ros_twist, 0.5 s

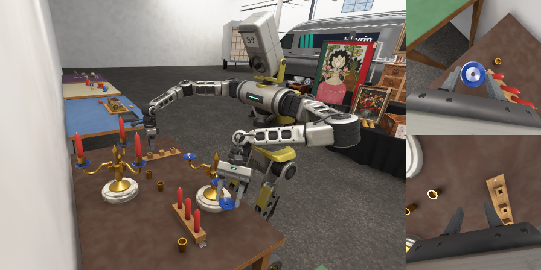R 541 -309 883, 0 0 -100, -12 -99 0, 48. L 480 325 949, 43 31 -85, 58 -82 0, 55. Base. Camera 849 774 1418, -47 -79 -38, -87 50 4

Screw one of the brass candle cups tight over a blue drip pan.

right_twist: {linear: {x: 0.000, y: 0.000, z: 0.000}, angular: {x: 0.00, y: 0.00, z: 0.00}}
right_gripper: {position: 0.048}
left_twist: {linear: {x: 0.000, y: 0.000, z: 0.000}, angular: {x: 0.00, y: 0.00, z: 0.00}}
left_gripper: {position: 0.049}
cmd_vel: {linear: {x: -0.083, y: -0.009}, angular: {z: 0.414}}
